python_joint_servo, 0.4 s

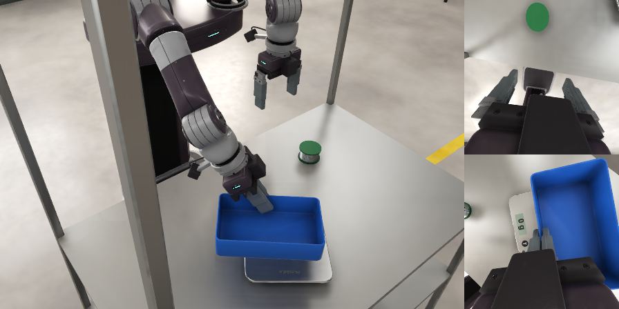R joints 9 67 9 45 37 47 -82, 689 -187 83, 34 40 -85, 77 -64 1, 7. L joints -21 34 11 91 0 44 21, 472 32 144, 0 0 -100, 0 -100 0, 94. Torso joints 674. Camera 1137 -617 744, -60 46 -65, 61 80 1
right.servo_j([0.155, 1.161, 0.163, 0.791, 0.649, 0.826, -1.429])
right.gripper.move(0.007)
left.servo_j([-0.366, 0.587, 0.193, 1.586, -0.003, 0.774, 0.367])
left.gripper.move(0.094)
torso.move(0.674)

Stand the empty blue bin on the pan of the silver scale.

right.servo_j([0.130, 1.266, 0.148, 0.712, 0.666, 0.827, -1.462])
right.gripper.move(0.000)
left.servo_j([-0.365, 0.586, 0.194, 1.588, -0.002, 0.774, 0.366])
